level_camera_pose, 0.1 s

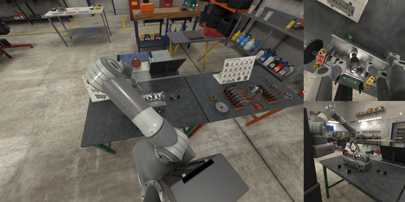R -190 752 623, 0 100 0, 81 0 59, 21, tips 0 -23 175, 30 95 176, 0 22 177, -30 95 176. Base. Head -26 55. Camera 959, 0 82 58, 100 0 0
R452688406500600500581500559021t500500500i500500500m500500500r500500500 B500500500 E500500

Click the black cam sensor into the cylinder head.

R452689406500600500581500559006t500521491m500467485 E501500
